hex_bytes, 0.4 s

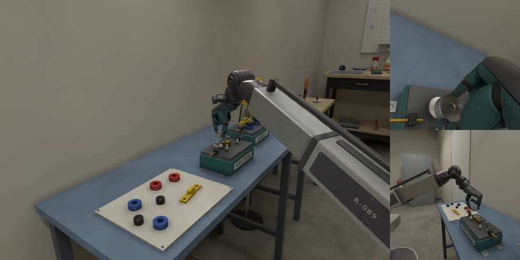R 85 311 935, 0 100 0, -41 0 91, 15, tips 15 21 122, 16 70 123, 7 33 70, -8 29 65, -17 31 56. Base. Camera 1255, -1 31 95, 100 2 0

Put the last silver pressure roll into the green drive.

50EA5582A80E8067DAFE8800800800800800800800800800800800800800800800800800800
